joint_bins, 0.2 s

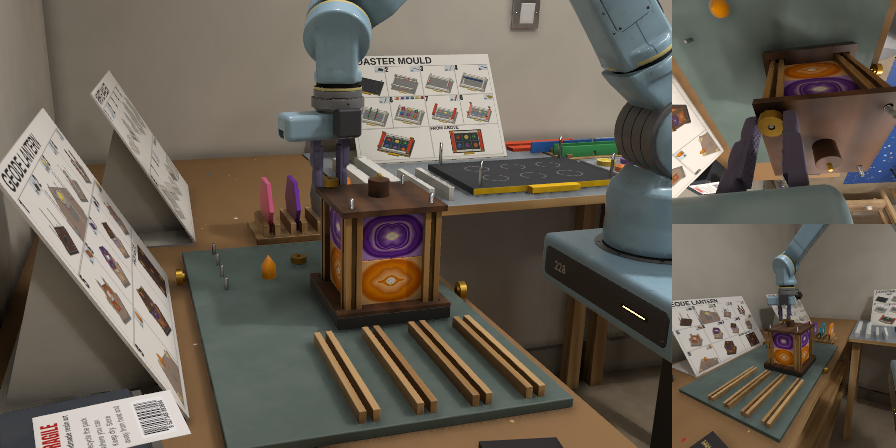R joints 3 28 -1 104 -14 56 -116, 549 -33 181, 0 0 -100, -99 -11 0, 22. Torso joints 531. Base. Camera 806 905 406, -25 -92 -29, -97 26 0

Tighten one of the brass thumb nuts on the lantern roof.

111 129 108 128 141 129 204 60 128 128 128 128
